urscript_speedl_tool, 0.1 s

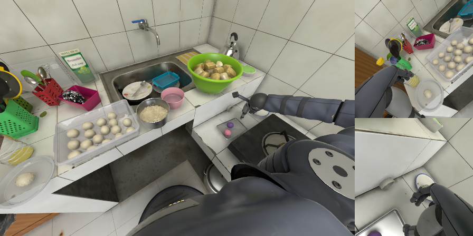R 403 554 465, 0 100 0, 59 0 81, 49, tips 15 15 124, 24 79 125, 6 79 125, -10 40 66, -21 39 59. L -432 213 29, 0 100 0, 41 0 -91, 96, tips 15 12 123, 21 -106 124, 4 -106 125, -13 -107 122, -28 -104 102. Head -24 52. Camera 636, 0 79 62, 100 0 0

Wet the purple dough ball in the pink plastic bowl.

speedl(in_tool([0.044, -0.151, -0.001, 0.02, 0.06, 0.69]), a=5) # right
rq_move(127) # right
set_thumb([0.000, 0.000, 0.000]) # right
set_index([0.000, 0.000, 0.000]) # right
set_middle([0.000, 0.000, 0.000]) # right
set_ring([0.000, 0.000, 0.000]) # right
set_little([0.000, 0.000, 0.000]) # right
speedl(in_tool([0.000, 0.000, 0.000, 0.00, 0.00, 0.00]), a=5) # left
rq_move(0) # left
set_thumb([0.000, 0.000, 0.000]) # left
set_index([0.000, 0.000, 0.000]) # left
set_middle([0.000, 0.000, 0.000]) # left
set_ring([0.000, 0.000, 0.000]) # left
set_little([0.000, 0.000, 0.000]) # left
set_head([0.00, 0.00])
